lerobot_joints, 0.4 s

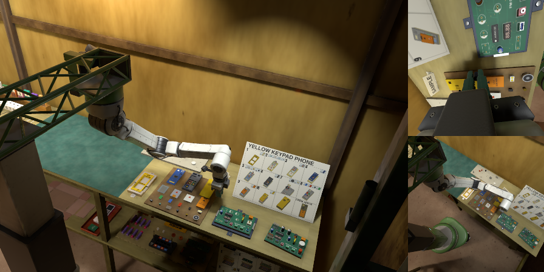R joints 9 42 71 92 -29 -103 5, 607 -405 944, 19 0 -98, -98 -3 -19, 11. Torso joints 592. Base. Camera -507 -770 2084, 76 32 -57, 43 -90 7
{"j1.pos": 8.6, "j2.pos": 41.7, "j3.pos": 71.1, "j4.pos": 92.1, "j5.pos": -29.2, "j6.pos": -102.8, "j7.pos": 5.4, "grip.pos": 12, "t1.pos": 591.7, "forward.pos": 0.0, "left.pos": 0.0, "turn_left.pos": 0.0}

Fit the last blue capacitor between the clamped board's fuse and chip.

{"j1.pos": 27.9, "j2.pos": 46.5, "j3.pos": 60.5, "j4.pos": 73.1, "j5.pos": -35.4, "j6.pos": -96.6, "j7.pos": 3.4, "grip.pos": 1, "t1.pos": 591.8, "forward.pos": 0.0, "left.pos": 0.1, "turn_left.pos": 0.0}
